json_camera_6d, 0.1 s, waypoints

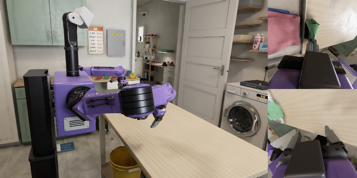R 84 156 978, -29 66 69, 37 74 -56, 85. L -73 59 1431, 18 96 -23, 34 -28 -90, 4. Base. Camera 1357, 2 -97 -24
{"right": {"position": [0.084, 0.156, 0.978], "rotation": [0.883, -0.095, 0.459, 0.370, 0.742, -0.559], "gripper": 0.085}, "left": {"position": [-0.073, 0.059, 1.431], "rotation": [0.922, -0.086, 0.378, 0.341, -0.281, -0.897], "gripper": 0.004}, "base": [0.000, 0.000, 0.000]}

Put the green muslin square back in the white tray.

{"right": {"position": [0.085, 0.156, 0.978], "rotation": [0.884, -0.097, 0.457, 0.368, 0.748, -0.552], "gripper": 0.085}, "left": {"position": [-0.088, 0.052, 1.466], "rotation": [0.921, -0.086, 0.379, 0.331, -0.337, -0.882], "gripper": 0.001}, "base": [0.000, 0.000, 0.000]}
